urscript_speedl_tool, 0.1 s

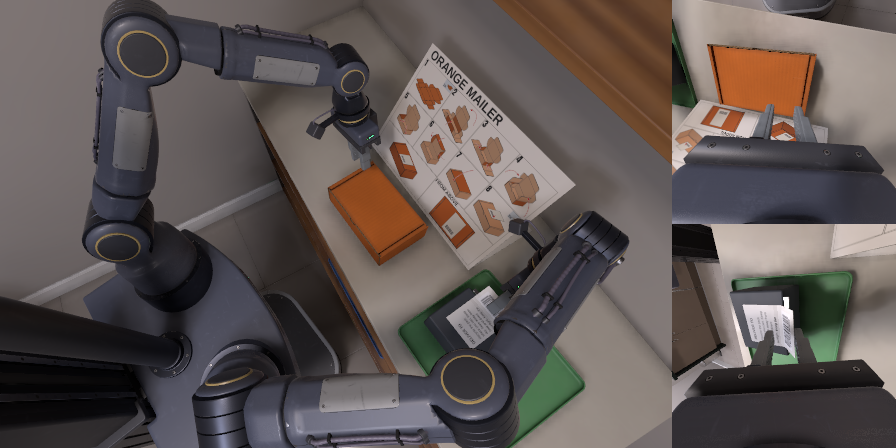R 276 751 153, -35 91 -23, 75 42 50, 29. L 12 703 466, 12 98 -17, -53 21 82, 28. Base. Camera 865, -6 91 40, 100 6 0

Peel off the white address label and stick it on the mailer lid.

speedl(in_tool([0.000, 0.000, 0.000, 0.00, 0.00, 0.00]), a=5) # right
rq_move(188) # right
speedl(in_tool([0.000, 0.000, 0.000, 0.00, 0.00, 0.00]), a=5) # left
rq_move(191) # left
set_base([0.000, 0.000, 0.00])
